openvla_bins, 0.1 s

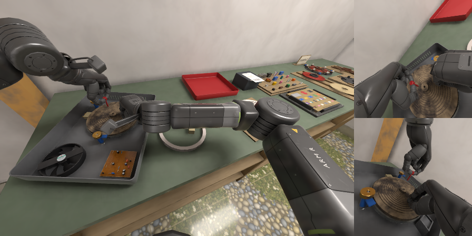R -194 -5 454, -43 43 79, -48 -85 21, 0, tips 15 45 123, 24 51 126, 6 50 124, -11 43 56, -22 42 51. L -259 -59 427, -6 71 70, -5 70 -71, 0, tips 17 -36 106, 18 -57 107, 7 -45 63, -10 -43 56, -22 -42 51. Base. Head -12 28. Camera 385, 6 -71 -70

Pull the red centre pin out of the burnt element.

126 122 123 124 134 130 74 127 118 129 129 136 129 128 134 129 128 128 129 128 128 130 111 127 124 127 139 139 0 128 129 129 128 127 129 128 128 128 128 128 128 128 128 128 128 128 128 128 128
